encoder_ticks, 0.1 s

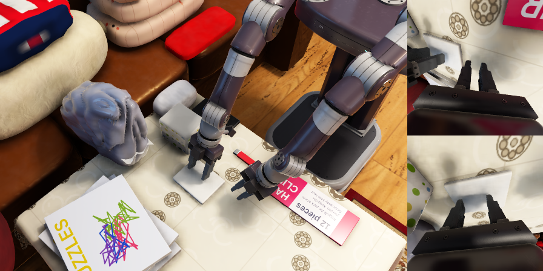R joints -5 77 26 40 -5 18 10, 630 -146 42, 34 0 -94, 1 100 0, 49. L joints -12 76 32 34 58 24 -44, 605 -4 50, 30 -42 -86, 14 91 -40, 21. Torso joints 574. Camera 1032 267 1049, -41 -40 -82, -68 73 -1
1992,2922,2344,2499,1987,2251,2164,49,1914,2911,2415,2439,2710,2325,1548,21,574

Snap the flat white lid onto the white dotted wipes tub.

1991,2961,2325,2472,1986,2258,2168,49,1915,2912,2415,2439,2710,2325,1548,21,574
